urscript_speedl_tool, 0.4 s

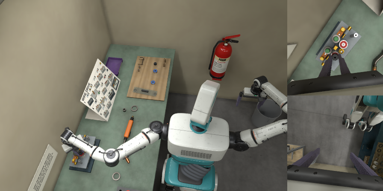R 612 1381 854, 0 100 0, -98 0 18, 128. L -540 1473 588, 0 100 0, 82 0 57, 26. Base. Camera 1600, -6 82 57, 100 7 0

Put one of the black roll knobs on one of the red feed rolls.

speedl(in_tool([0.000, 0.000, 0.000, 0.00, 0.00, 0.00]), a=5) # right
rq_move(0) # right
speedl(in_tool([-0.001, 0.000, 0.011, 0.00, 0.00, 0.25]), a=5) # left
rq_move(222) # left
set_base([0.000, 0.000, 0.000])
